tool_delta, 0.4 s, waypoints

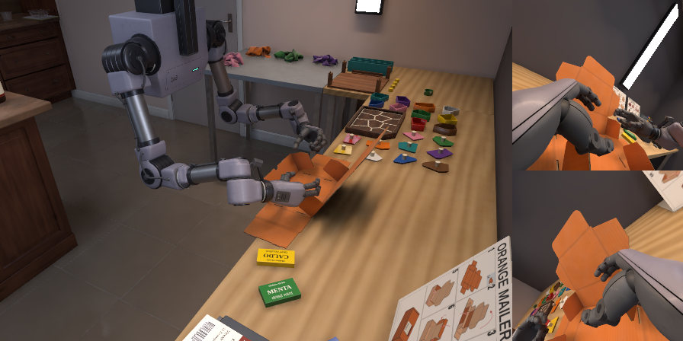R 144 608 966, 49 17 85, 85 9 -51, 65, tips 15 7 124, 24 86 125, 5 87 125, -11 40 66, -27 38 59. L 175 608 1186, -43 17 -89, -83 31 46, 65, tips 15 -7 125, 24 -87 125, 5 -87 125, -11 -40 66, -27 -38 59. Base. Camera 1551, 0 51 86, 100 0 0

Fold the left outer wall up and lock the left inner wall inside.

R497502500499500500499t500500500i500500500m500500500r500500500l500500500 L496501501498501500501t500500499i500500500m500500500r500499499l500500500 B500500500
